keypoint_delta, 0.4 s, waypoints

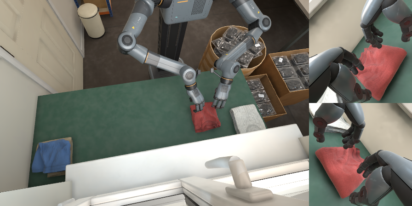R 257 892 357, 1 99 -12, 57 -10 -82, 48, tips 17 14 124, 26 79 125, 6 79 125, -15 79 121. L 379 888 374, 3 99 -13, 25 12 96, 48, tips 17 -15 124, 26 -79 124, 6 -79 124, -15 -79 121. Base. Camera 974, 1 93 38, 100 -1 0

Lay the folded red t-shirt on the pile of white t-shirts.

R499540507501500500501500500t500500500i500500500m500500500r500500500 L498542506502501505500500496t500500500i500500500m500500500r500500500 B500500500
